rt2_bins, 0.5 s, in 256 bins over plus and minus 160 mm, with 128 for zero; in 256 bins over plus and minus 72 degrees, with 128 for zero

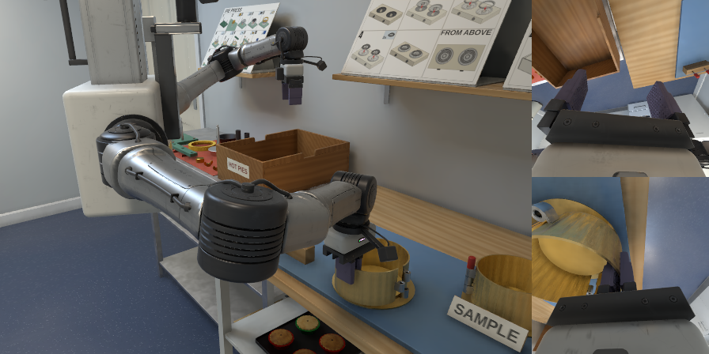R 446 -329 74, 0 0 -100, -86 -51 0, 5. L 452 258 333, 0 0 -100, 0 -100 0, 94. Base. Camera 192 -1015 531, 13 93 -33, 99 -14 -2

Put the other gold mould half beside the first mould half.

0 136 133 126 128 128 128 255 128 128 128 128 128 128 0 128 128 128
